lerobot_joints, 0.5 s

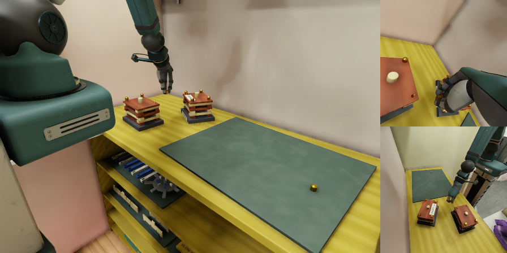R joints -18 38 113 -9 0, 583 187 161, 0 0 -100, 95 32 0, 6, tips 16 34 124, 25 54 126, 6 57 125. Torso joints 756. Base. Camera -106 -461 424, 72 55 -42, 60 -80 -1
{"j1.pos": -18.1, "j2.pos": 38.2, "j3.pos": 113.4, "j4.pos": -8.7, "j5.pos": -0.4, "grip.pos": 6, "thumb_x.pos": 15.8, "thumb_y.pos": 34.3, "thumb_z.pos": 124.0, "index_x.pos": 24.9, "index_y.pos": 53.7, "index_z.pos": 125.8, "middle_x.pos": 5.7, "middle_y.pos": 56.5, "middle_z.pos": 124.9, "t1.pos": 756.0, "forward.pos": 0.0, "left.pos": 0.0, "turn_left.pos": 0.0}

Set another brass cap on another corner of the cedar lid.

{"j1.pos": -23.4, "j2.pos": 40.8, "j3.pos": 115.0, "j4.pos": -12.9, "j5.pos": 0.0, "grip.pos": 0, "thumb_x.pos": 17.9, "thumb_y.pos": 47.4, "thumb_z.pos": 119.7, "index_x.pos": 22.5, "index_y.pos": 46.9, "index_z.pos": 122.7, "middle_x.pos": 5.8, "middle_y.pos": 50.7, "middle_z.pos": 122.4, "t1.pos": 756.0, "forward.pos": 0.0, "left.pos": 0.0, "turn_left.pos": 0.0}
